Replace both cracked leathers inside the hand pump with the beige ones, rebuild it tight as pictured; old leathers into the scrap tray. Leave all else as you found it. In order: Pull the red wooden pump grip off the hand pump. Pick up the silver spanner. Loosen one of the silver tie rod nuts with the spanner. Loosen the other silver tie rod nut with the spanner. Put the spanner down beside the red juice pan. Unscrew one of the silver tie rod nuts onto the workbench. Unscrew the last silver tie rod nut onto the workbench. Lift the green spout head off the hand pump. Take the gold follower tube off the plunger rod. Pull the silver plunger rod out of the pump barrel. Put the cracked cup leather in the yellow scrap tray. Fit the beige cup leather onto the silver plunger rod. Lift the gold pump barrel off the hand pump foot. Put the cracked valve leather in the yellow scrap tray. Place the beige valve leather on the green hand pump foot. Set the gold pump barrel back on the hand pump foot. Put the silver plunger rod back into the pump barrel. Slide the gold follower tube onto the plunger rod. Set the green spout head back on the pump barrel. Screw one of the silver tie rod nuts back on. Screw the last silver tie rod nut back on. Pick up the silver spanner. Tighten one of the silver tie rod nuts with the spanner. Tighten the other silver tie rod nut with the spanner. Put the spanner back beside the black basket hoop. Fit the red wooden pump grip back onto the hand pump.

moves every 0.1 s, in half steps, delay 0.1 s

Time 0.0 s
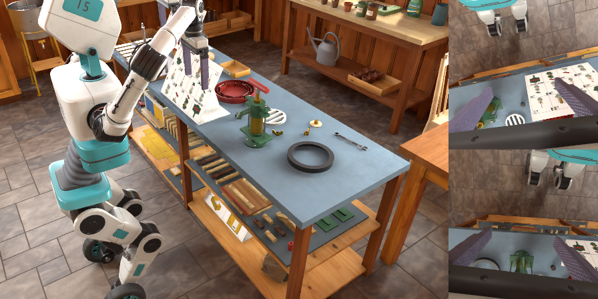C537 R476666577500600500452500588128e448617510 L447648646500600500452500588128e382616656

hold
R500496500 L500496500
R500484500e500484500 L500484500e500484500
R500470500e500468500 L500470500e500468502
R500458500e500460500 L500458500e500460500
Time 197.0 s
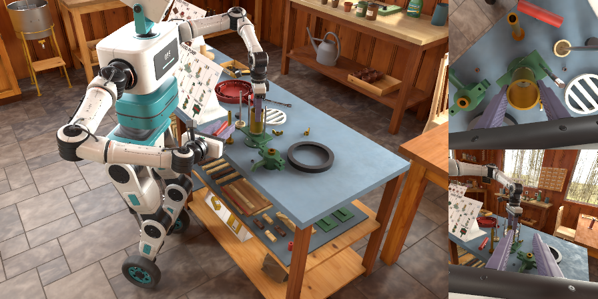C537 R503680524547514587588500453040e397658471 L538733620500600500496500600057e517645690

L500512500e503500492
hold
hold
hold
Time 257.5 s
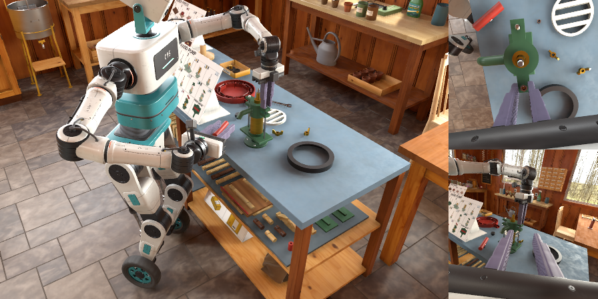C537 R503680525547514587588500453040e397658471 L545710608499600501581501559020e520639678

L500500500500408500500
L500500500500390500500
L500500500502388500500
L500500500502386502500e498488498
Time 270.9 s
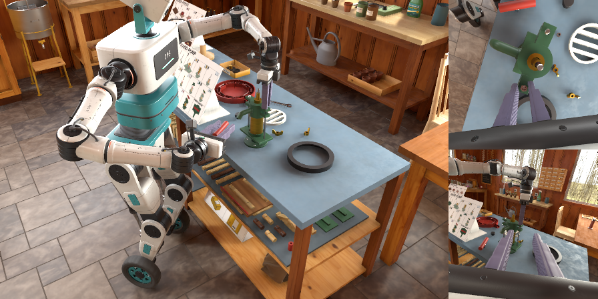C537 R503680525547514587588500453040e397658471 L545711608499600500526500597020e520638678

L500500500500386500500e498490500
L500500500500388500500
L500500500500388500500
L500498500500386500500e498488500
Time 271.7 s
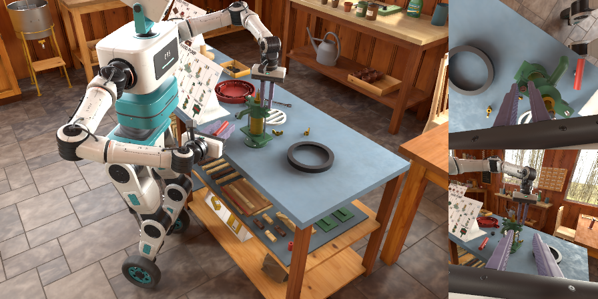C537 R503680524547514587588500453040e397658471 L545711608498600500400498508020e519634677

L500500500500388498500
L500500500502386500500
L500500500502386502500e497482494
L500500500500388500500
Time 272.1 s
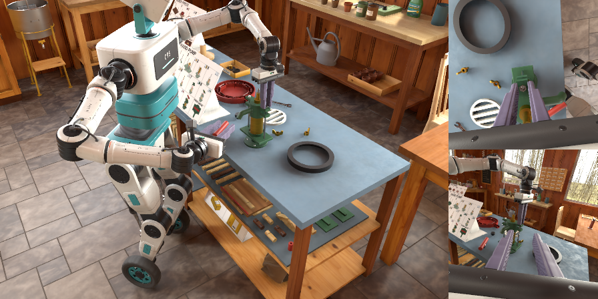C537 R503680525547514587588500453040e397658471 L545711608499600500430499429020e518631676

L500500500502388500500
L498500500502386500500
L500500500502386500500e495480493
L500500500502386500500
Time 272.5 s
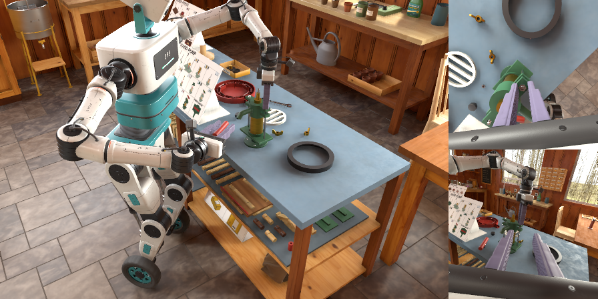C537 R503680524547514587588500453040e397658471 L545711608499600500509500400020e518627675

L500500500502386500500
L500500500502388500500
L500500500500396500480
L500498500500434500500
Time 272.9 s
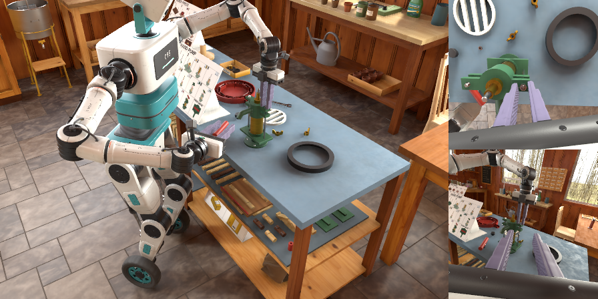C537 R503680524547514587588500453040e397658471 L545711608499600500581501442020e517624674

hold
hold
hold
hold
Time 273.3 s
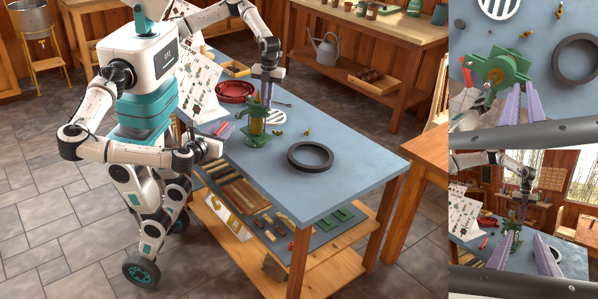C537 R503680524547514587588500453040e397658471 L545711608499600500591501459012e517623674

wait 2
L500500500500548500500
L500500500500596500500e504512502
L500500500498612500500
L500500500498612500500
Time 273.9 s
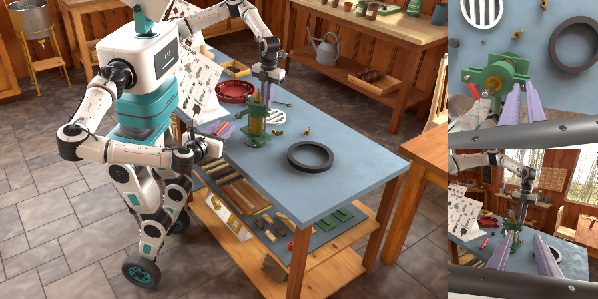C537 R503680525547514587588500453040e397658471 L545711608499600500570501429012e517625674

L500500500498612500500
L500500498498614500500e503514506
L500500498498614500500
L500500498496614500500
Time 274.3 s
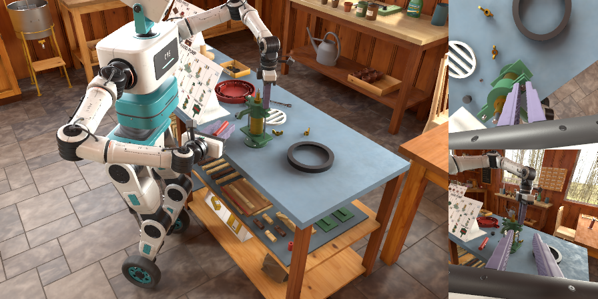C537 R503680525547514587588500453040e397658471 L545711608499600501480501402012e518629676

L500500496496614500500
L500500496498612502500e502510502
L500500496498612502500
L498500496496614500500
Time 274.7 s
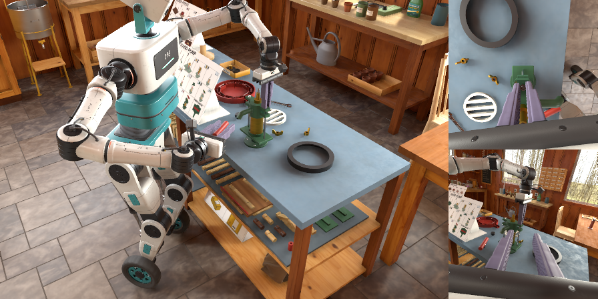C537 R503680525547514587588500453040e397658471 L545711608499600501412499452012e519632677

L498500496496614502500
L499500494498614502500e502508500
L499500494498614502500
L496500496498614502500
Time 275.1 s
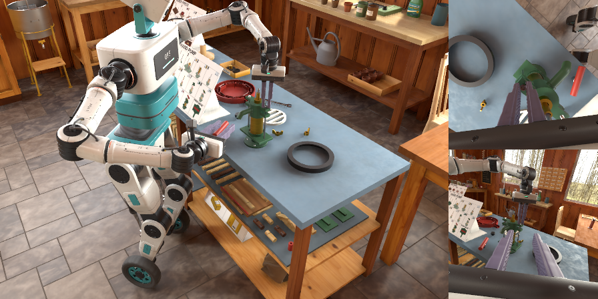C537 R503680525547514587588500453040e397658471 L546711608499600501403499526012e519634677

L496500496496614502500
L496500496498614502500
L496500496498614502500e502508496
L496500496498612502500
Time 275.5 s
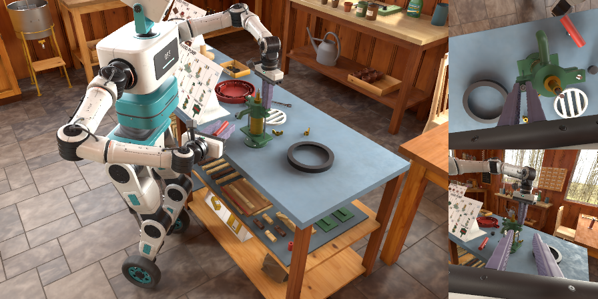C537 R503680525547514587588500453040e397658471 L546711608499600500458499591012e520637678

L494500497498612502500
L494500497498614502500
L496500498498614502500e500502502
L496500500498606502510
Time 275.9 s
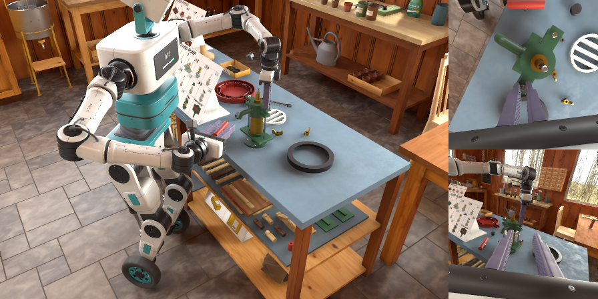C537 R503680524547514587588500453040e397658471 L546711608499600501552500585012e520639678

L496500500498566500508
L496500500500522500500
hold
hold
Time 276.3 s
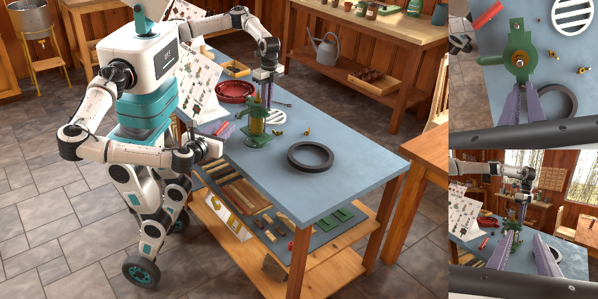C537 R503680524547514587588500453040e397658471 L545711608499600501582500558022e520640678

hold
L500500500500492502500
L500500500500452502500
L500500500500408500500
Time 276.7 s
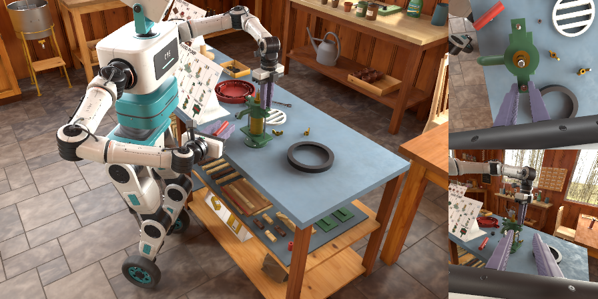C537 R503680524547514587588500453040e397658471 L545711608498600500577501564020e520640678

L500500500502390500500
L500500500502386500500e498488498
L500500500502386500500
L500500500500388500500
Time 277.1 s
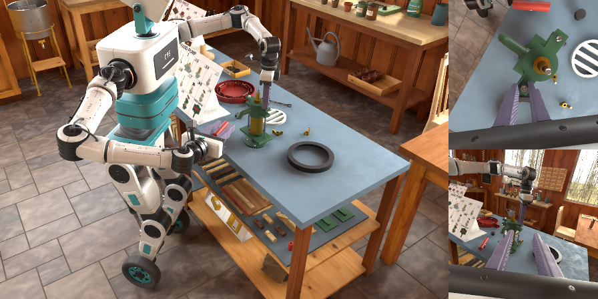C537 R503680524547514587588500453040e397658471 L545711608498600500504500600020e520638678

L500500500500386500500
L500500500502386500500e498488498
L500500500502388500500
L500500500500386500500
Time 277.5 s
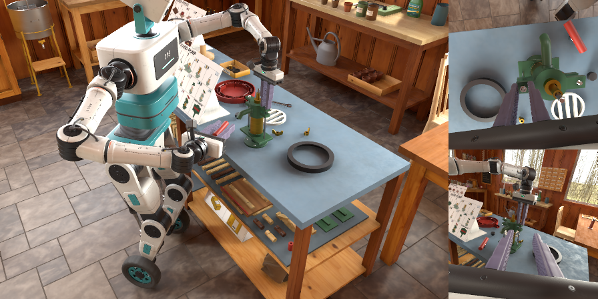C537 R503680525547514587588500453040e397658471 L545711608499600500426499567020e520636677

L500500500500386500500e496484500
L500500500502388500500
L500498498502388500500
L500500500500386500500
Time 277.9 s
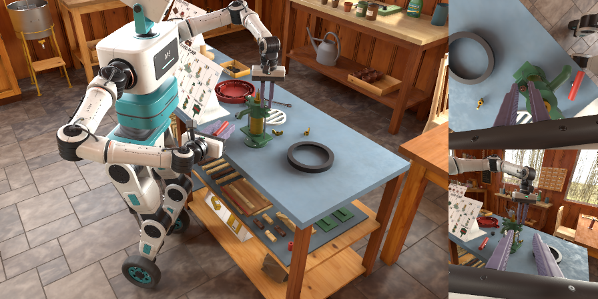C537 R503680524547514587588500453040e397658471 L545711608499600500401499487020e519633677

L502500500500386500500
L500500500502386500500e496484496
L498500500502386500500
L500500500502388500500
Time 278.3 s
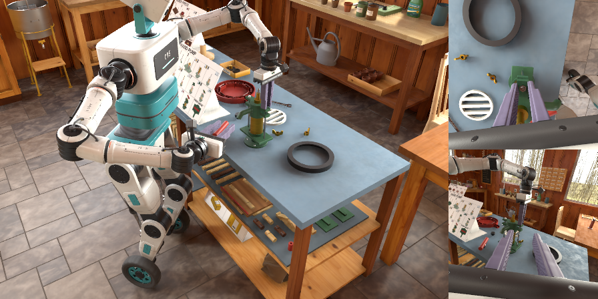C537 R503680525547514587588500453040e397658471 L545711608499600500438499422020e519631676

L500500500500388500500e496484496
L500500500500386500500
L500500500502386500500
L500500500502388500500
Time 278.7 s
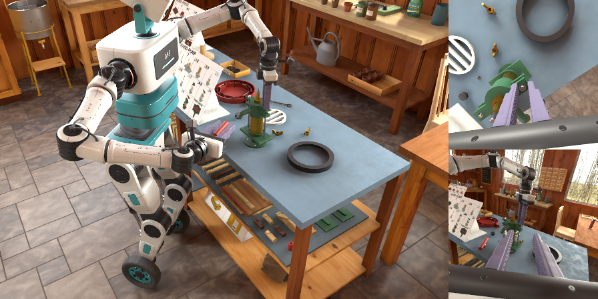C537 R503680524547514587588500453040e397658471 L545711608499600500531500405020e518627675

L500500500502388500500e493478491
L500500500502394500480
L500500500500434500500
L500500500500478500500
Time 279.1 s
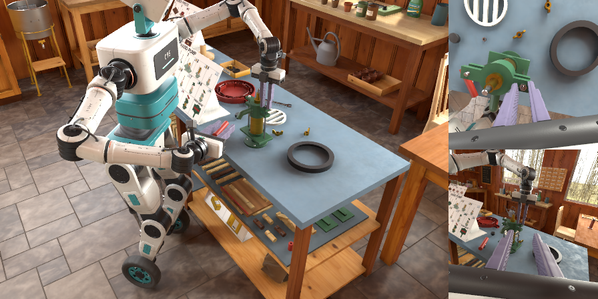C537 R503680524547514587588500453040e397658471 L545711608499600500589501455018e516623674

hold
L500500502500508500500
L500500502500548500500
L500500502500588500500
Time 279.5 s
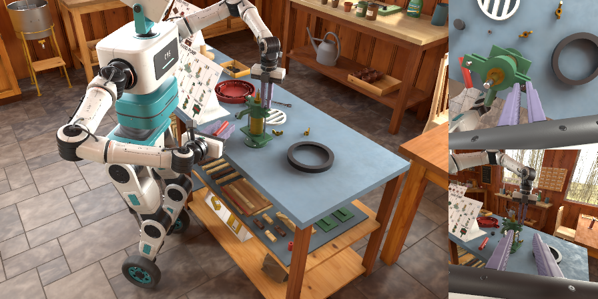C537 R503680524547514587588500453040e397658471 L545711608499600500588501452012e517624674

L500500500500604500500
L500500500498608500500
L502500500498608500500e503512506
L502500500498608500500
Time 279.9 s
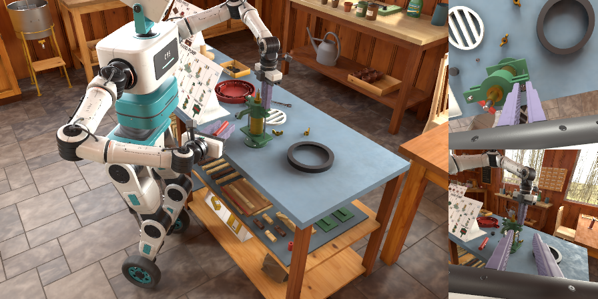C537 R503680525547514587588500453040e397658471 L545711608499600500527501404012e518628676

L502500498498608500500
L502500498498608500500
L502500496496608500500
L502500496496608500500e502510504
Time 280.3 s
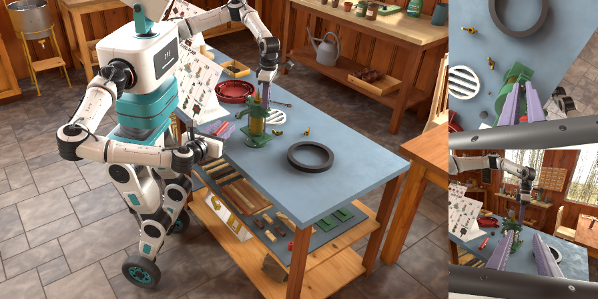C537 R503680525547514587588500453040e397658471 L545711608499600501456500410012e518630676

L500500496496608500500
L501500494496608500500
L501500494498608500500
L499500494498608502500
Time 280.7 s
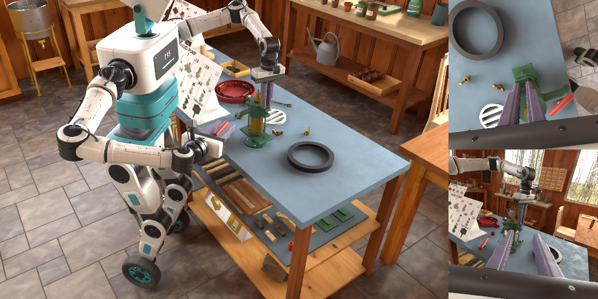C537 R503680525547514587588500453040e397658471 L545711609499600501402499482012e519634677

L499500494496608502500e502508502
L497500494496608502500
L497500494496608502500
L497500494498608502500
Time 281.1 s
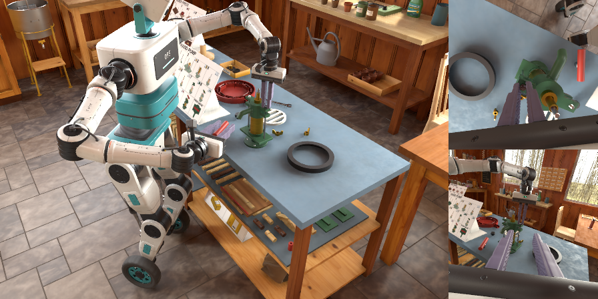C537 R503680525547514587588500453040e397658471 L546711608499600501420499560012e520636678

L494500495498608502500
L494500495498608502500e500504502
L494500495498610502500
L494500497498610502500
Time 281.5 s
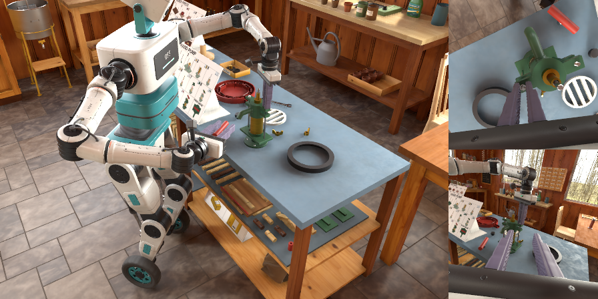C537 R503680524547514587588500453040e397658471 L546711608499600501490499600012e520638677

L494500497498608502500
L494500497498600502500
L494500499498562502500
hold
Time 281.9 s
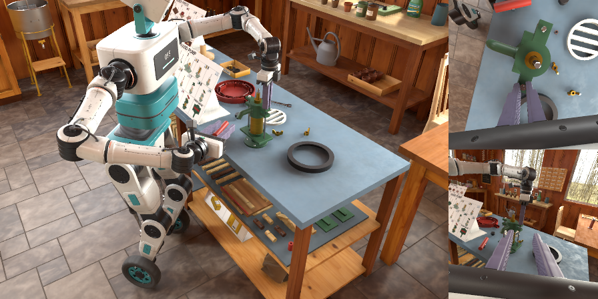C537 R503680524547514587588500453040e397658471 L546711608499600501562500579012e520640678

L494500499500504502500
hold
hold
L500500500500500500500
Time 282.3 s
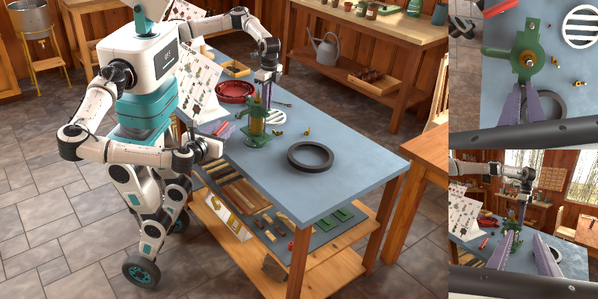C537 R503680524547514587588500453040e397658471 L546711608500600500566500575012e520640678

hold
hold
hold
L500500500500500500514
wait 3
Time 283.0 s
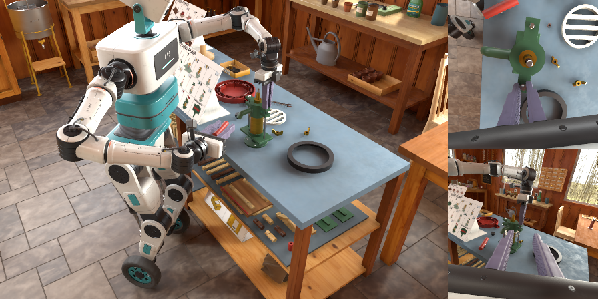C537 R503680524547514587588500453040e397658471 L546711608500600500566500575022e520640678

L498496500
L496464502500498502500
L495422506500498502504
L496410520500494500500
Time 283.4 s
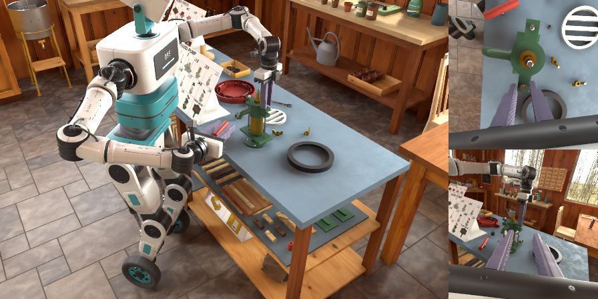C537 R503680524547514587588500453040e397658471 L545706608499600500565501576030e520637678

L493422533500488500500
L491442551500456500500
L489460567502420500500e476478556
L488478581502402502500e469484569
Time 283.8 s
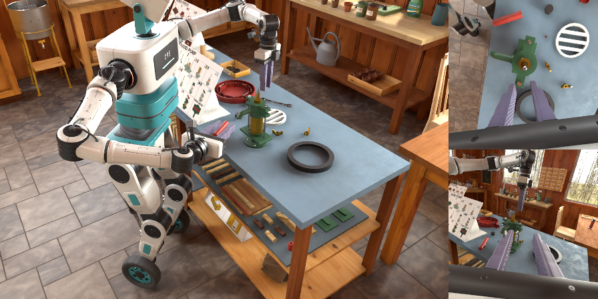C537 R503680524547514587588500453040e397658471 L544690617500600500544500590030e515631688

L487492589502398502500
L486502579500398500500
L490510563500400500500
L493520552502406500500
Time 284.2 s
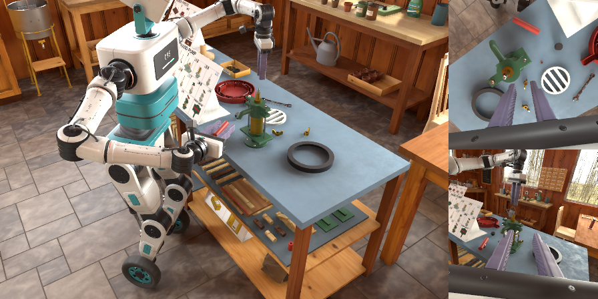C537 R503680525547514587588500453040e397658471 L541688635500600499468501595030e508632704

L494530546502416502500e476510540
L492542541500446502500e479514534
L492550539
L495562534
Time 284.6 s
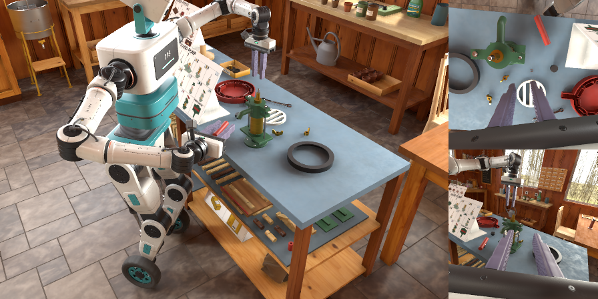C537 R503680524547514587588500453040e397658471 L539696645500600499426500567030e503636712

L497572530
L495582526
L496590522
L498602516e497526508
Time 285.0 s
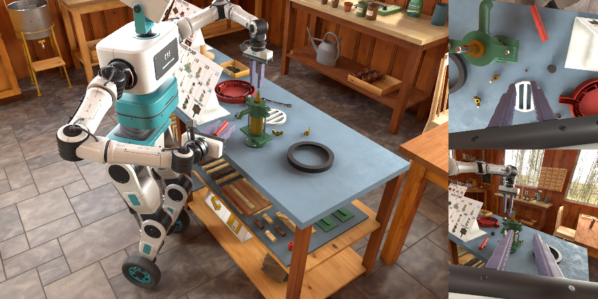C537 R503680524547514587588500453040e397658471 L538713651499600499426500567030e500643716

L499612512
L499618508500500498500
L500620504
L500614502
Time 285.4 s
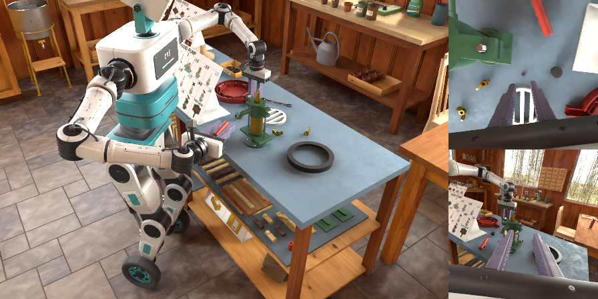C537 R503680524547514587588500453040e397658471 L537739654499600500426499567030e502650715

L500600500e518526480
L500564498
L500522498
hold
